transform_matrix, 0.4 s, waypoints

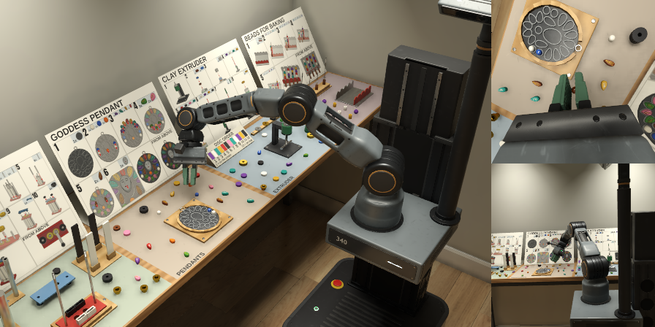R 356 -488 847, 48 32 -82, 56 -83 0, 11. Base. Camera 1399 518 1879, -66 -50 -56, -60 80 0
matrix: 0.678 0.558 0.478 0.356 0.458 -0.830 0.320 -0.488 0.575 0.002 -0.818 0.847; gripper: 0.011
base: 0.000 0.000 0.000

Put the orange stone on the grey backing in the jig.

matrix: 0.640 0.621 0.452 0.404 0.510 -0.784 0.355 -0.407 0.574 0.003 -0.819 0.850; gripper: 0.008
